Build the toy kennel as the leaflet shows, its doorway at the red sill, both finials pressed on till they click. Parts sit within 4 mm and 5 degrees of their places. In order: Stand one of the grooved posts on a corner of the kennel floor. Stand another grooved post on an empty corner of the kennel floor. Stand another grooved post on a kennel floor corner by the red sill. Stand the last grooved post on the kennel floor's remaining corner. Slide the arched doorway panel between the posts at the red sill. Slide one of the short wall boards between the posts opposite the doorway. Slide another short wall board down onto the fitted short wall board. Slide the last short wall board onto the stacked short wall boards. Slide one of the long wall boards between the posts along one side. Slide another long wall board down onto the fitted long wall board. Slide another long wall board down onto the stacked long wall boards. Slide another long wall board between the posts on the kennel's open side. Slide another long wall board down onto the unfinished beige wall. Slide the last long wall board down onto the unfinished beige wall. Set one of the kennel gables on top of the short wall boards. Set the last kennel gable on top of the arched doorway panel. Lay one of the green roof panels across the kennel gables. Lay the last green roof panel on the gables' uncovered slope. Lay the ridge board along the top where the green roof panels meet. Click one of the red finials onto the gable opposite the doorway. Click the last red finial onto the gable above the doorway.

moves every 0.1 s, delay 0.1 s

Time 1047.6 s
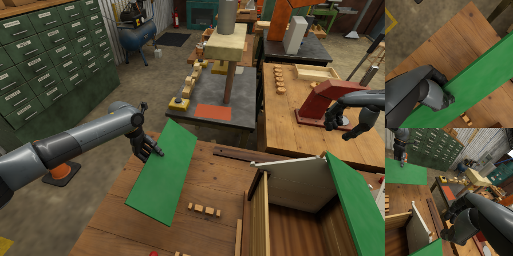C543 R594583337500600500457500590022t516527624i525566624m506566625r486566621e621526228 L468642365579558480556419485002t517459623i525440624m506440623r486440620e400579291 E500543

R501499499
hold
R500500500 B499500499
L499499499 B490500499
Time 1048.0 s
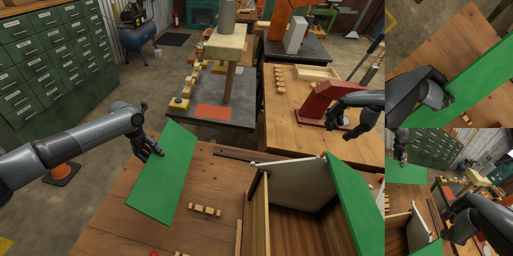C543 R594582337500600500457500590022t516527624i525566624m506566625r486566621e621526228 L469642365579558480556419485002t517459623i525440624m506440623r486440620e401579291 E500543

L499499499 B476500499
B466500499
B467500498
B478500497
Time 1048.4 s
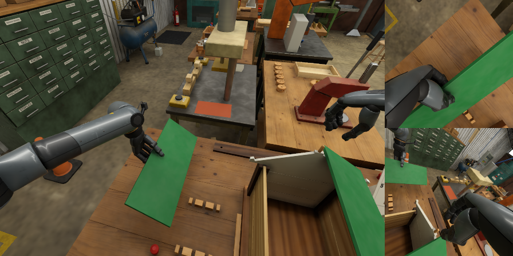C543 R594583337500600500457500590022t516527624i525566624m506566625r486566621e621526225 L469643364579558480556418486002t517459623i525440624m506440623r486440620e401579288 E500543

hold
hold
hold
hold
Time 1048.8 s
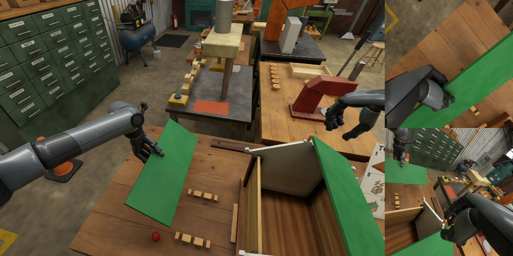C543 R594583337500600500457500590022t516527624i525566624m506566625r486566621e621526228 L469642365579558480556419485002t517459623i525440624m506440623r486440620e400579291 E500543

R499497494
hold
hold
hold
